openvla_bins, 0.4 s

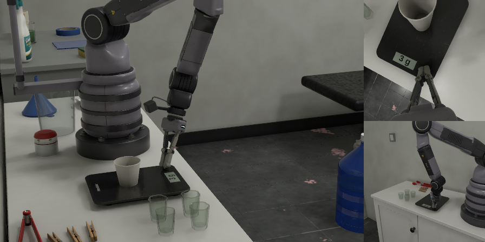R -39 96 1471, -21 98 -5, -82 -15 55, 0. Camera 571, -3 -95 -30

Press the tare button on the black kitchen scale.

128 85 111 124 118 137 109
